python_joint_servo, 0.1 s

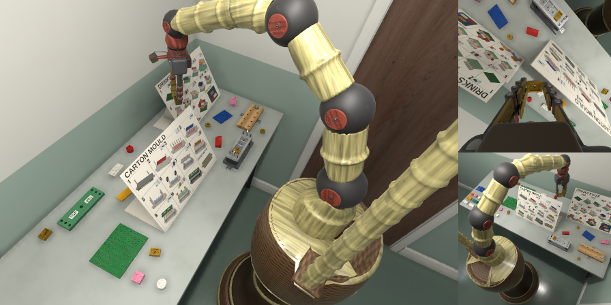R joints 7 22 25 71 0 62 119, 696 -83 327, 1 0 -100, -81 59 -1, 35. Torso joints 299. Base. Camera 99 542 993, 31 -58 -75, -81 -58 11
arm.servo_j([0.126, 0.381, 0.431, 1.236, 0.002, 1.077, 2.076])
arm.gripper.move(0.035)
torso.move(0.299)
base.move(0.000, 0.000, 0.000)

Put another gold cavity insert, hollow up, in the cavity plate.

arm.servo_j([0.182, 0.279, 0.453, 1.332, -0.001, 1.074, 1.899])
arm.gripper.move(0.000)
